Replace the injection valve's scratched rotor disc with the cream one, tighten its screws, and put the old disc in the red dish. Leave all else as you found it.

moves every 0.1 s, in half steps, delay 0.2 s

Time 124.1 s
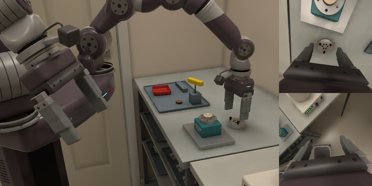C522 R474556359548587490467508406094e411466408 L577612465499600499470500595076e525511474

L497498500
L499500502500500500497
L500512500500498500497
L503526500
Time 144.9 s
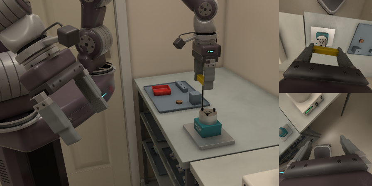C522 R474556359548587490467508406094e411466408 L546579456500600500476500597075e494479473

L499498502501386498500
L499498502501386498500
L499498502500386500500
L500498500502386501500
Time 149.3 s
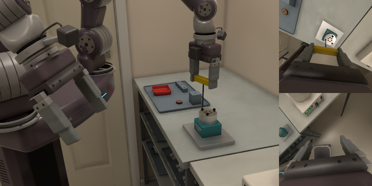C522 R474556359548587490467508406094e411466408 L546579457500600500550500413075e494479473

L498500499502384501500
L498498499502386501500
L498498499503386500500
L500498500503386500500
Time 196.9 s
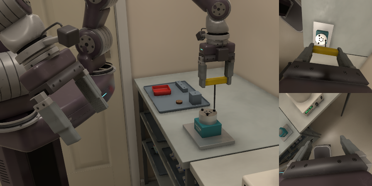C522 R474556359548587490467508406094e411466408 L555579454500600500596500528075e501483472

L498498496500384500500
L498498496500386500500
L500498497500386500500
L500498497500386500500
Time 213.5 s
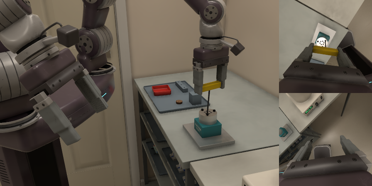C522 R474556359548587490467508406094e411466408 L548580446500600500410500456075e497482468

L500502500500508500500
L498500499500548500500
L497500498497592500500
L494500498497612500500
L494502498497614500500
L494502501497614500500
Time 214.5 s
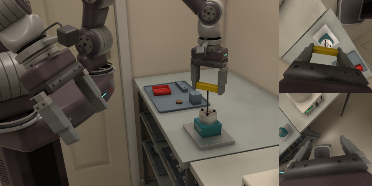C522 R474556359548587490467508406094e411466408 L547580446501600500430500572075e497481468

L498502503499616502500
L499502504497614500500
L499502504497614500500
L499502504500614500500
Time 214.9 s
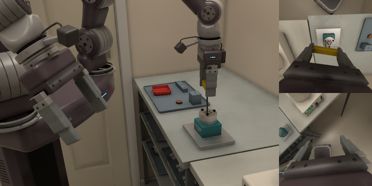C522 R474556359548587490467508406094e411466408 L547580447500600500512500599075e497481468

L500502503500616500500
L502502504499616502500
L503502502499614502500
L502502501498614499500
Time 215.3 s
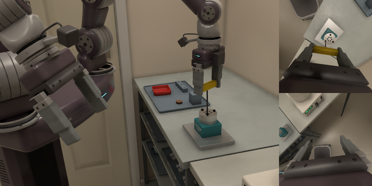C522 R474556359548587490467508406094e411466408 L547580448500600500585500553075e497481469

L503502500498614499500
L503500500498614499500
L503500500500616500500
L502500497500616500500
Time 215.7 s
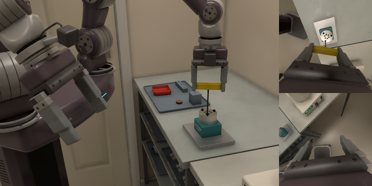C522 R474556359548587490467508406094e411466408 L548580448500600500595500468075e497482469

L502500497498614499500
L501500498497614500500
L500500497497608500500
L500500497498566499500
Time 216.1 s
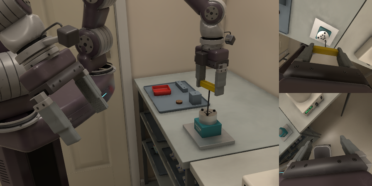C522 R474556359548587490467508406094e411466408 L549580447500600501535501406075e498482468

hold
L500500500500502500500
hold
hold
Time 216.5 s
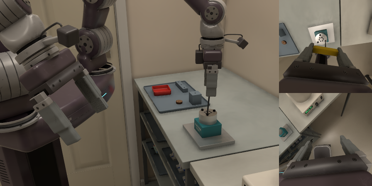C522 R474556359548587490467508406094e411466408 L549580447500600500484500401075e498482468

L500492500498500499500
L500486500498492499500
L499488502500450500500
L496494505501406498500
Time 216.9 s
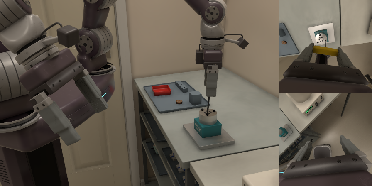C522 R474556359548587490467508406094e411466408 L549580447500600500484500401075e498482468

L496498505503390500500
L495498504502388501500
L496498502500386500500
L495498504500386500500
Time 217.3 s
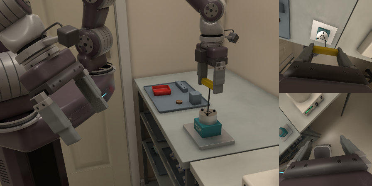C522 R474556359548587490467508406094e411466408 L549579447500600500532500405075e497481469

L493498503502386501500
L494498501502386501500
L496500499503386500500
L496500499503386500500
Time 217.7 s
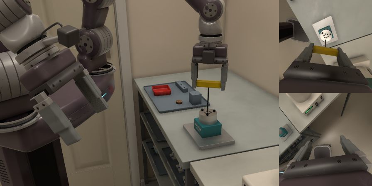C522 R474556359548587490467508406094e411466408 L548579448500600500597500475075e497481469

L494498498500384500500
L495498496500386500500
L497498498502386501500
L497498498502384501500
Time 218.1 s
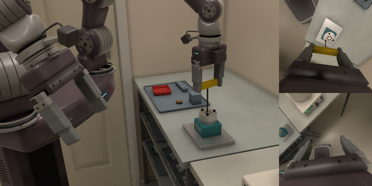C522 R474556359548587490467508406094e411466408 L547579448500600500580500560075e496481469

L498498496501386498500
L500498497501386498500
L500498497500384500500
L502498497500386500500
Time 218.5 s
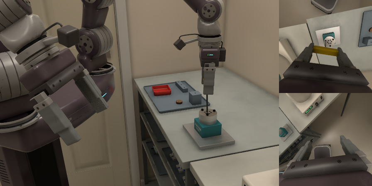C522 R474556359548587490467508406094e411466408 L547579447500600500505500600075e496481469

L502498497501386498500
L501498498501384498500
L503498500500386500500
L504498501500386500500
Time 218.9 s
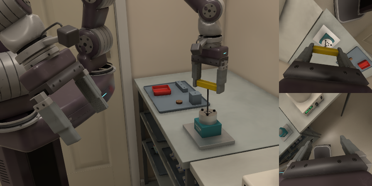C522 R474556359548587490467508406094e411466408 L547579446500600500433500575075e496481468

L503498502503386500500
L500500503503394500500
L499502502500434500500
L499506502
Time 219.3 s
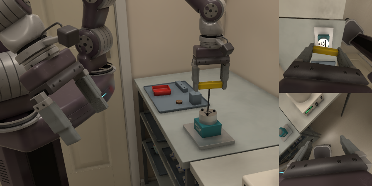C522 R474556359548587490467508406094e411466408 L548579446500600500401500484075e497481468

L499508502500496500500
L500506500
L498504499
hold
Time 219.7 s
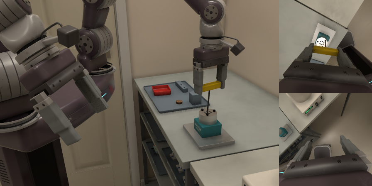C522 R474556359548587490467508406094e411466408 L549580446500600500410500456075e498482468

hold
L498500499498550499500
L496502499497600500500
L496502499497614500500
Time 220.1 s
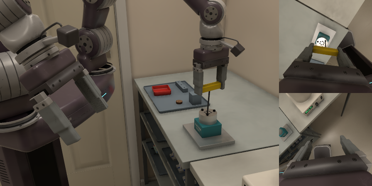C522 R474556359548587490467508406094e411466408 L549580446500600500410500456075e498482468

L496502499497614500500
L494502501497616500500
L496502502497616500500
L496502502498616499500
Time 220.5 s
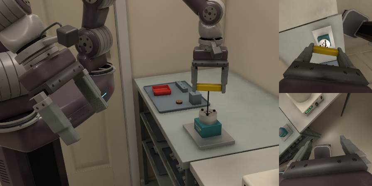C522 R474556359548587490467508406094e411466408 L548580446500600500406500535075e497482468

L496502502498616499500
L498502503500616500500
L498502503499614502500
L500502503499614502500
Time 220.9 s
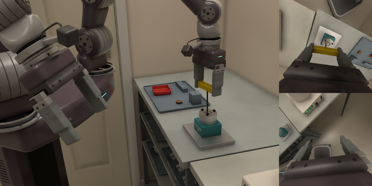C522 R474556359548587490467508406094e411466408 L547580447501600500468500595075e497481468

L500502503497616500500
L500502503497616500500
L500502503498616499500
L502502501498616499500
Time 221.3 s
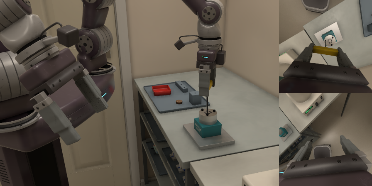C522 R474556359548587490467508406094e411466408 L547581447500600500553500585075e497481469

L502502501498616499500
L503502500498616499500
L503500500499616502500
L503500500499616502500
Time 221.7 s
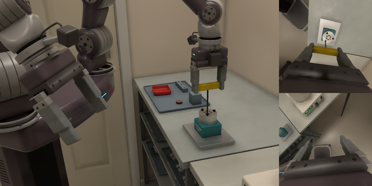C522 R474556359548587490467508406094e411466408 L548581448500600500599500512075e497481469

L501500498498614499500
L500500497498614499500
L500500497497616500500
L500500497497614500500
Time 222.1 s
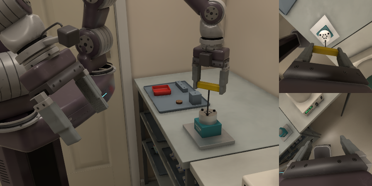C522 R474556359548587490467508406094e411466408 L549581448500600501572501430075e498482469

L500500497497606500500
L500492497500566500500
L498486499500514500500
L499488502498454499500
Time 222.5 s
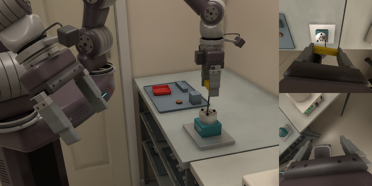C522 R474556359548587490467508406094e411466408 L549581447500600500493500400075e498482468

L498494506500406500500
L496498505502388501500
L498498503502386501500
L496498502503386500500
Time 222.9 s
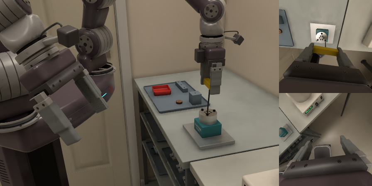C522 R474556359548587490467508406094e411466408 L549579447500600500521500402075e497481469

L496498502501386498500
L493498503501386498500
L493498503502386501500
L496498499502386501500
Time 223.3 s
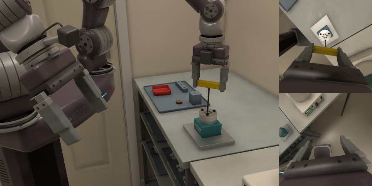C522 R474556359548587490467508406094e411466408 L548579448500600500589500454075e497481469

L496500499500386500500
L494500498500386500500
L495498496500384500500
L498498496503384500500
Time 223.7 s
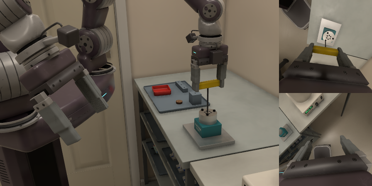C522 R474556359548587490467508406094e411466408 L547579448500600500592500540075e496481469

L498498496503386500500
L500498497500386500500
L500498497500386500500
L500498497500384500500
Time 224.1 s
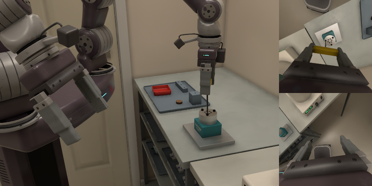C522 R474556359548587490467508406094e411466408 L547579447500600500537500593075e496481469

L501498498501386498500
L501498498501386498500
L501498498500386500500
L503498500500384500500
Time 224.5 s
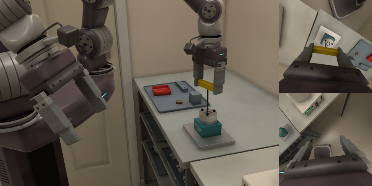C522 R474556359548587490467508406094e411466408 L547579446500600500442500582075e496481468

L502498501503384500500
L502498501503386500500
L502500501500394500500
L502502501500434500500
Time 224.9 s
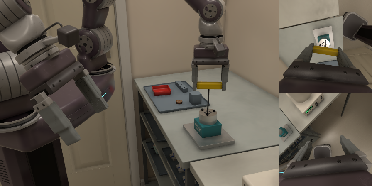C522 R474556359548587490467508406094e411466408 L548579446500600500400500506075e497481468

L500506503
L499508502
L497506500500500500500
hold
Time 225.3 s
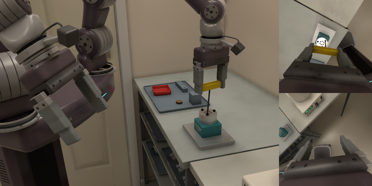C522 R474556359548587490467508406094e411466408 L549580446500600500410500456075e498482468

hold
L497502500498548499500
L496502499498598499500
L496502499499614502500
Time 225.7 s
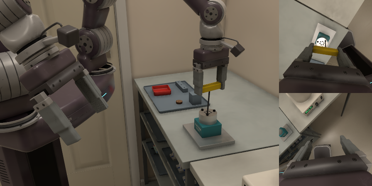C522 R474556359548587490467508406094e411466408 L549581446500600500410500456075e498482468

L496502499499616502500
L496502502497616500500
L496502502497616500500
L496502502498616499500
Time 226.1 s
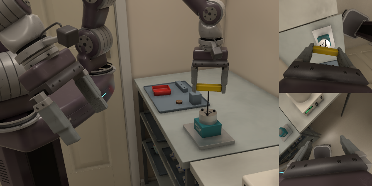C522 R474556359548587490467508406094e411466408 L548581446500600500406500535075e497482468

L496502502498616499500
L498502503499616502500
L500502503499616502500
L500502503499616502500
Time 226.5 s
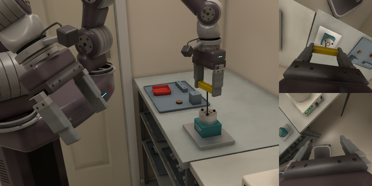C522 R474556359548587490467508406094e411466408 L547581446501600500458500591075e497481468

L500502503498616499500
L500502503498614499500
L500502503498616499500
L502502501497616500500
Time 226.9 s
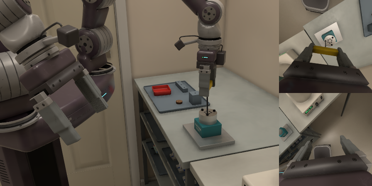C522 R474556359548587490467508406094e411466408 L547581447500600500553500585075e497481469

L502502501497616500500
L503502500498616499500
L503500500500616500500
L501502498500616500500
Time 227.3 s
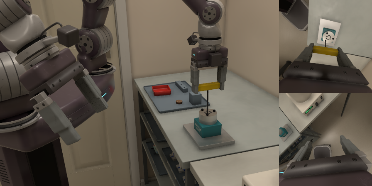C522 R474556359548587490467508406094e411466408 L548581448500600500599500512075e497482469

L501502498497614500500
L501502498497614500500
L501500496497614500500
L501500496498614499500
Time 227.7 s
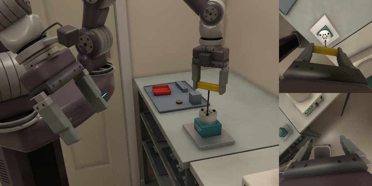C522 R474556359548587490467508406094e411466408 L549581448500600500572501430075e498482469

L500500497497608500500
L500494497497566500500
L498486499500514500500
L499486502500454500500
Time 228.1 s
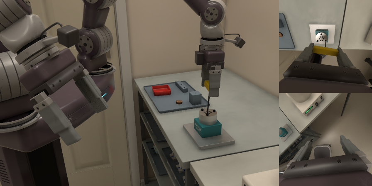C522 R474556359548587490467508406094e411466408 L549581447500600500493500400075e498482468

L498494503500406500500
L496498505501388498500
L496498505503386500500
L495498504502386501500
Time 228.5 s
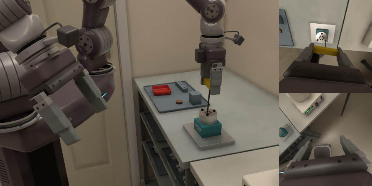C522 R474556359548587490467508406094e411466408 L549579447500600500521500402075e497482469

L496498502500386500500
L494498501501386498500
L494498501502386501500
L496498499502386501500
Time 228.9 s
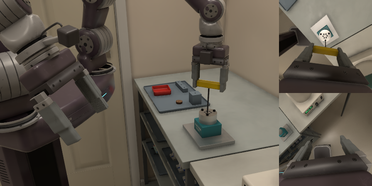C522 R474556359548587490467508406094e411466408 L548579448500600500589500455075e497481469

L496500499502386501500
L494500498501384498500
L497498498501384498500
L497498498500386500500
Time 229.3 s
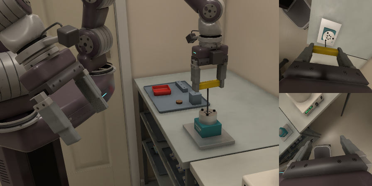C522 R474556359548587490467508406094e411466408 L548579448499600500592501540075e497481469

L497498498500386500500
L498498496502384501500
L500498497502384501500
L501498498501386498500
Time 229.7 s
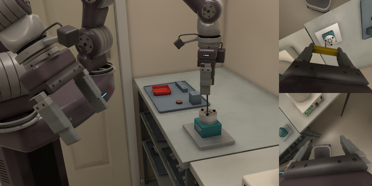C522 R474556359548587490467508406094e411466408 L547579447500600500526500596075e496481469

L501498498501386498500
L501498498500386500500
L501498498500386500500
L503498500501386498500
